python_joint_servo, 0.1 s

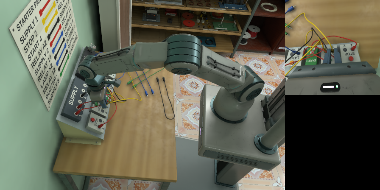R joints -35 51 -38 84 32 65 -19, 605 108 915, -15 -3 -99, -14 99 0, 10. Torso joints 536. Base. Camera 366 653 1692, 9 -63 -77, -98 -20 6
arm.servo_j([-0.609, 0.892, -0.671, 1.473, 0.551, 1.135, -0.334])
arm.gripper.move(0.010)
torso.move(0.536)
base.move(0.000, 0.000, 0.000)

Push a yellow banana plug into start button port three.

arm.servo_j([-0.610, 0.894, -0.667, 1.487, 0.554, 1.120, -0.338])
arm.gripper.move(0.000)
